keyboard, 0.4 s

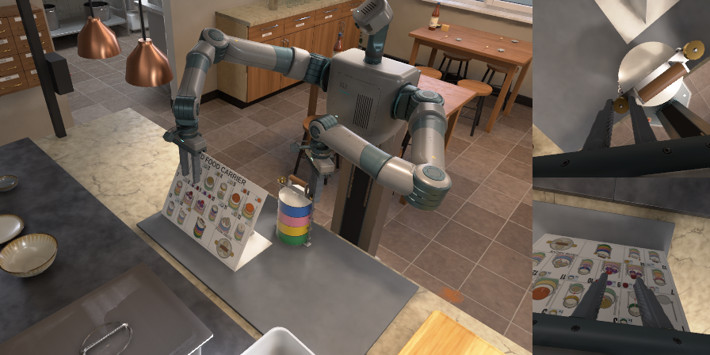R -226 852 1167, 0 100 0, -73 0 68, 49. L 197 858 1084, 0 100 0, -29 1 96, 26. Base. Camera 1102, 3 59 81, 100 -4 0

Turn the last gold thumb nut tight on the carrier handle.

L> e48 x6
